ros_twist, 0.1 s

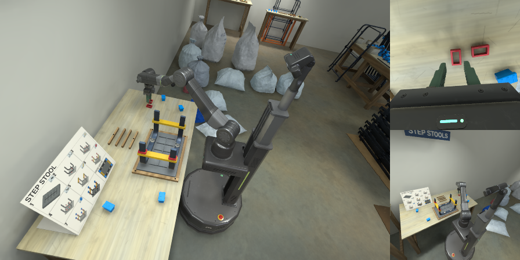R 669 -365 76, 0 0 -100, -7 -100 0, 37. Base. Camera 295 918 1047, -2 -73 -68, -98 -12 16

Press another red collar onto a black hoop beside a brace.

twist: {linear: {x: -0.010, y: -0.001, z: -0.112}, angular: {x: 0.00, y: 0.00, z: 0.00}}
gripper: {position: 0.037}
cmd_vel: {linear: {x: 0.000, y: 0.000}, angular: {z: 0.00}}
